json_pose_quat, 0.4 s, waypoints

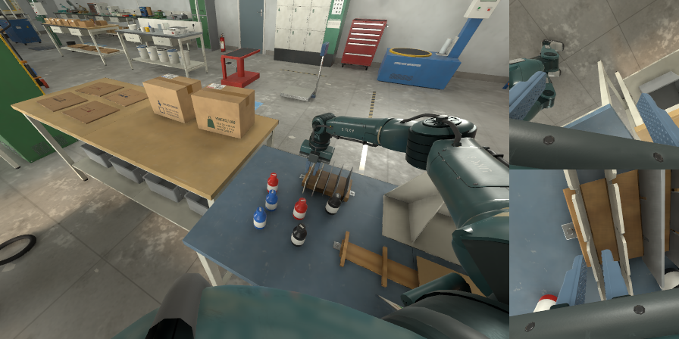R 564 -400 71, 0 0 -100, -71 -70 0, 20. L 330 348 322, 1 0 -100, 100 0 1, 110. Base. Head -17 43. Camera 108 -24 585, 70 -22 -68, -30 -96 0
{"right": {"position": [0.564, -0.400, 0.071], "rotation": [0.000, -0.923, 0.385, 0.000], "gripper": 0.020}, "left": {"position": [0.330, 0.348, 0.322], "rotation": [0.002, 0.708, 0.706, 0.003], "gripper": 0.110}, "base": [0.000, 0.000, 0.000], "head": [-0.300, 0.749]}

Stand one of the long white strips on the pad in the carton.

{"right": {"gripper": 0.011}}
